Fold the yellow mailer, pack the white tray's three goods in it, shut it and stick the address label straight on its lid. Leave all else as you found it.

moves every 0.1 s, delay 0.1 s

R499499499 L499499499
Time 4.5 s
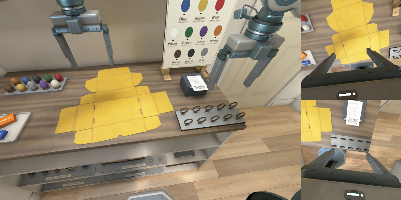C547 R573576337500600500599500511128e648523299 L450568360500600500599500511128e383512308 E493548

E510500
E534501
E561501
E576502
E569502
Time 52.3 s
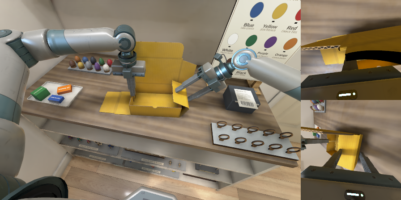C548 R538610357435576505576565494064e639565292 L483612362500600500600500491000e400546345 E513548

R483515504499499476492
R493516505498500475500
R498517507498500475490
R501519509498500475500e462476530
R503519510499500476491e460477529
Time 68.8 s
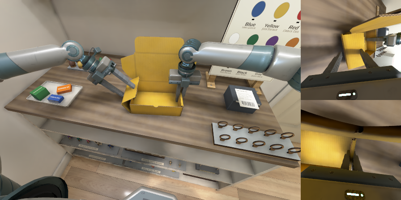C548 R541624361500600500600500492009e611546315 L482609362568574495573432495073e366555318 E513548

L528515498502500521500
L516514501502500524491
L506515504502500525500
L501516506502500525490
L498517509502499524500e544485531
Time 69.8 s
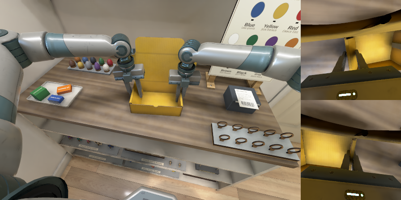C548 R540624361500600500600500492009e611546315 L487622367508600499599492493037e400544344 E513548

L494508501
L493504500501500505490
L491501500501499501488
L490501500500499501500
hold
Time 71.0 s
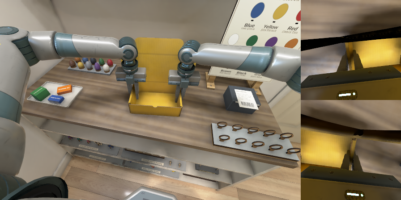C548 R540625361500600500600500492009e611546315 L484624367501600501600499492018e402544345 E513548

hold
hold
R501499499500500500517 L498502499500499502490
hold
hold
hold
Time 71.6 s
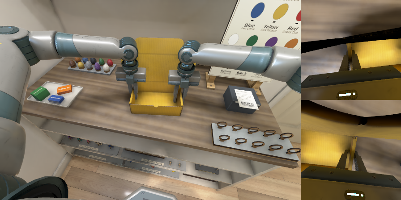C548 R540625361500600500600500491026e611546315 L483624367500600501600501493009e403543345 E513548

hold
hold
R500492499500499500500
R501475499
R502456499
R501441499
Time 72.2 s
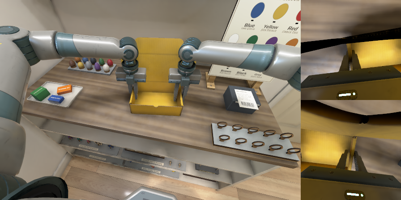C548 R540619361500600500600500492026e611543314 L483624367499600501600501493009e403543345 E513548

R496439497502499501497e498466498
R484451494506497503500e500473497
R473467491511494505494e501482497
R464482489516491508500e504494497
R459491489519490509496e504501498
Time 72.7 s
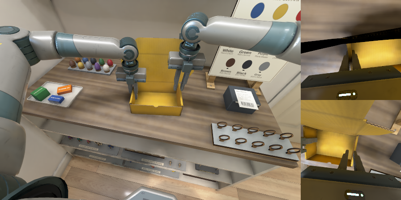C548 R533601359495599510600505498019e612533313 L483624368499600501600501493009e403543345 E513548

R457495489520489510500e503505499
R456496488520489510496
R455496488520489511500
R455496487520489511500
R455497487520488511500
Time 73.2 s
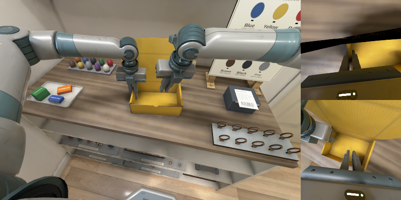C548 R515599355479591536597516516011e612535313 L483624368499600501600501493009e403543345 E513548

R455497487521488511496
R455497488521488511500
R454498490520489510495
R453501494519489510500e483533509 Le502502501
R453506501516491508500e479534510
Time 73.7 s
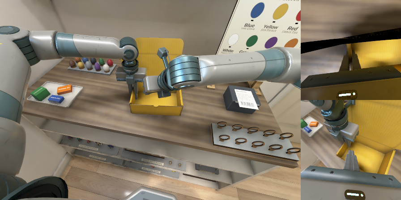C548 R496598351460573555590522538000e608546316 L483624368499600501600501493009e403543345 E513548

R456513509511494506500e472529511
R464515514e471522510
R478511511e482515506
R490505506
R498502501
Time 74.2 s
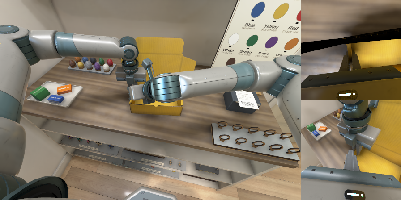C548 R483603355453566559587522544000e599554320 L484624367499600501600501493009e403543345 E513548

hold
hold
R501506501
R502512503
R502517503 L500504499
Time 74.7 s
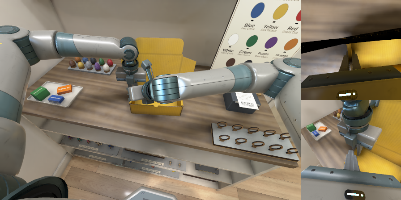C548 R483605356453565559587522544000e599556320 L483624368499600501600501493009e403543345 E513548

R502517501 L500506499
R501520500 L500508499
R501523501 L500509499
R501523501 L500510499
L500512499
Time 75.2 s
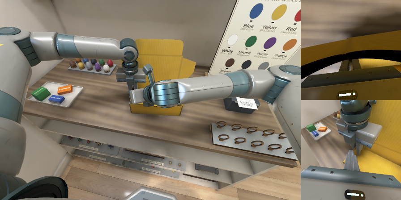C548 R482607357451562561586523545000e600561320 L483626369500600501600501493010e403545347 E513548

hold
hold
hold
hold
hold
R501521501e494500502 L500505500499500500506
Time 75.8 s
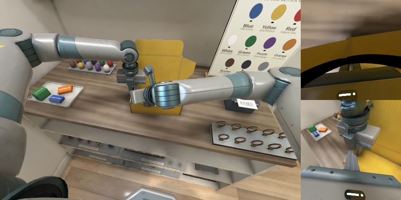C548 R483607358451561562586523546000e600561320 L483627369500600501600501493009e403545347 E513548

R501509501e495490503 L500499500
R501497501e495481504 L501493500
R501494501 L501491500
hold
R500494498
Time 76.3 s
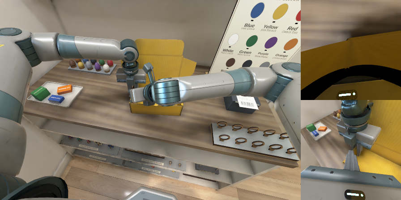C548 R483606357452565559587523544000e599556319 L483625368499600500600501493015e403544345 E513548

hold
hold
hold
hold
hold
L500501499
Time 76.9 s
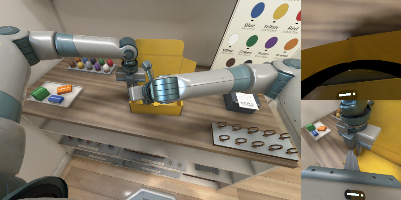C548 R483605356453565559587522544000e599555319 L483625368500600500600500493015e403544345 E513548

hold
hold
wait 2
R508490497498501499500 L501499499500500500511
R517482495497502498500
R534481491493504496500
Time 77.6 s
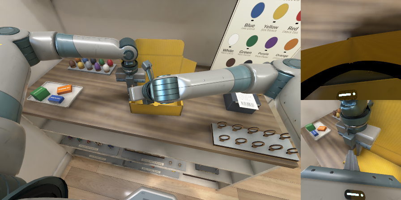C548 R484604356454566559587522544000e600553319 L483625368500600500600500493026e403544345 E513548

R549489487489506495500e532470487 L501496498e503501501
R561495486485508493500 L501483498e501492500
R566498484484509492500 L501467499
R567499484483509492500 L500451499
R567499483483509492500 L500443498
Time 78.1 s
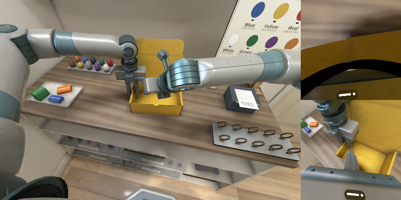C548 R505600351465579550593521531000e615541312 L483619367500600500600500493026e402540344 E513548

R567500483483509492500 L499446491
R567499483483509491500 L498455483
R567500483482509491500e531482475 L494471470
R566499483482509491500 L492485461
R566499483483509491500 L493495467e490494494
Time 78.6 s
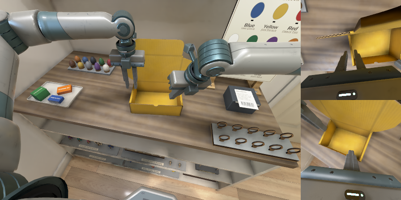C548 R532600345480592533598516515000e629534302 L482601362500600500600500493026e398532342 E513548

R566499483483509491500 L496499480
R567500483483509491500
R567500484483509492500
R564499484484508492500
R558499485485508493500e516495481 L500499499
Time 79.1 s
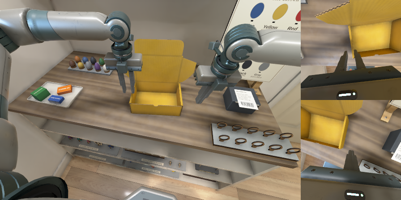C548 R559600338494599512600506499000e640531291 L480601355500600500600500493026e397531341 E513548

R540499489490505494500e510496488
R522499494494503497500
R507499497498501498500
hold
hold
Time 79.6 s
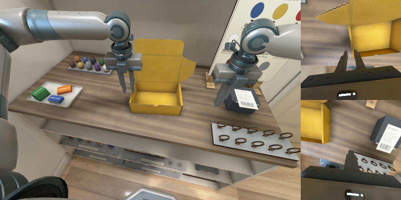C548 R572600335499600500600501493000e643530287 L480600355500600500600500493026e397531341 E513548

hold
hold
hold
R499500500 L500498499
hold
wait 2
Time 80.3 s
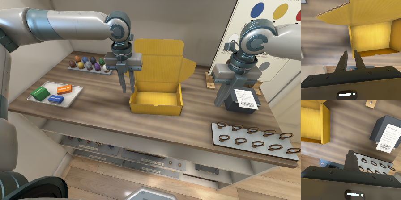C548 R572600335500600500600500493000e643530288 L480600355500600500600500493026e397531341 E513548

hold
B494494501
B483483503
R501498497 B472471506
B465464508
B462461508
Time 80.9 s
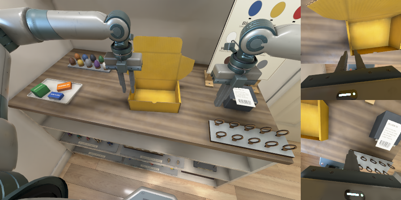C548 R572600334500600500600500493000e645530284 L481600354500600500600500493026e399530337 E513548

B464463507
B471471506
B482482504
hold
hold
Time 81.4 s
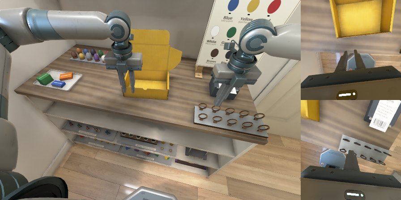C548 R572600336500600500600500493000e642530290 L480600356499600500600501493026e396531342 E513548

hold
hold
hold
hold
hold
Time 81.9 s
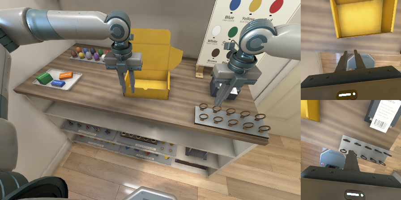C548 R572600335500600500600500493000e643530288 L480600355500600500600500493026e397530341 E513548

hold
hold
hold
L500499498
hold
